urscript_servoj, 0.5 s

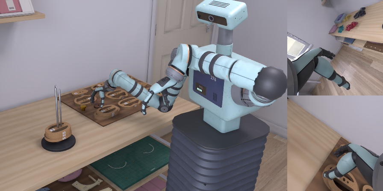R joints 5 15 35 120 33 -110 84, 370 -519 864, 26 7 -96, 28 -96 0, 59, tips 13 3 105, 18 75 105, 4 76 105. L joints 116 69 -79 127 113 -99 116, 431 119 1155, 0 0 -100, -100 0 0, 81, tips 13 10 103, 18 -89 104, 3 -90 105. Torso joints 258. Base. Camera 1005 941 1668, -48 -76 -42, -86 51 6
servoj([0.0801, 0.2616, 0.6044, 2.0977, 0.5770, -1.9155, 1.4700]) # right
rq_move(67) # right
set_thumb([0.013, 0.003, 0.105]) # right
set_index([0.018, 0.075, 0.105]) # right
set_middle([0.004, 0.076, 0.105]) # right
servoj([2.0288, 1.1993, -1.3730, 2.2085, 1.9670, -1.7239, 2.0177]) # left
rq_move(0) # left
set_thumb([0.013, 0.010, 0.103]) # left
set_index([0.018, -0.089, 0.104]) # left
set_middle([0.003, -0.090, 0.105]) # left
set_torso([0.258])
set_base([0.000, 0.000, 0.0000])

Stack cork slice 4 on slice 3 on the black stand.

servoj([-0.1358, 0.2942, 0.7519, 2.1204, 0.7185, -1.7512, 1.3228]) # right
rq_move(66) # right
set_thumb([0.012, 0.003, 0.105]) # right
set_index([0.018, 0.076, 0.105]) # right
set_middle([0.004, 0.075, 0.105]) # right
servoj([2.0265, 1.1980, -1.3735, 2.2059, 1.9646, -1.7231, 2.0157]) # left
set_base([0.000, 0.000, -0.0002])
